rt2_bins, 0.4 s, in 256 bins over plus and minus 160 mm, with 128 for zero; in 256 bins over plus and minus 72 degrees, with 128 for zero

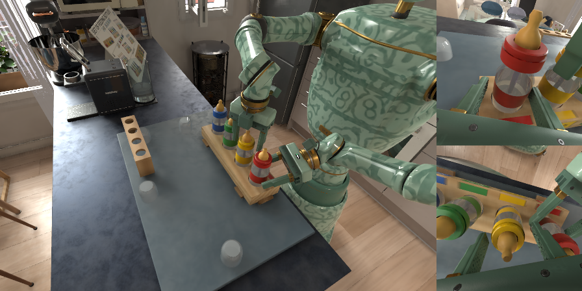R 520 8 137, 0 0 -100, -48 88 0, 68. L 515 92 77, 90 -27 -34, -29 -96 0, 64. Base. Camera 825 386 572, -35 -63 -69, -89 45 3

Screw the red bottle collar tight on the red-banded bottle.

0 128 129 128 127 128 206 97 129 128 128 128 128 128 164 128 128 128
